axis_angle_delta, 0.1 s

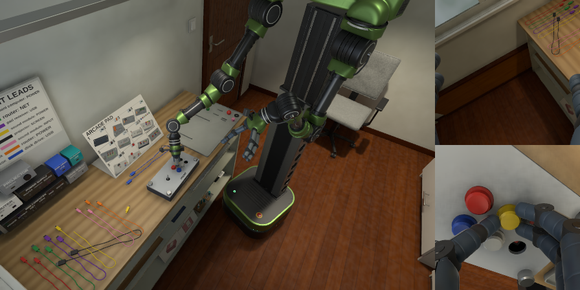R 597 -237 63, -6 -4 -100, -50 -86 6, 14, tips 0 -15 145, 12 16 146, -12 15 147. L 597 165 522, 85 5 -53, -16 -93 -34, 126, tips 0 75 145, 12 -75 147, -12 -74 146. Base. Camera 1092 574 1184, -49 -50 -72, -76 65 7

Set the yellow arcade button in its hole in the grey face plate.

right position: 0.0 0.0 -0.1; gripper: 0.0; thumb: 0.0 0.7 -0.2; index: 0.0 -0.7 -0.2; middle: 0.0 -0.7 -0.2
left position: 0.0 0.0 0.0; rotation: -0.90 -0.43 -0.03 0.1; thumb: 0.0 -0.1 0.0; index: 0.0 0.0 0.0; middle: 0.0 0.0 0.0
base: 0.0 0.0 0.0
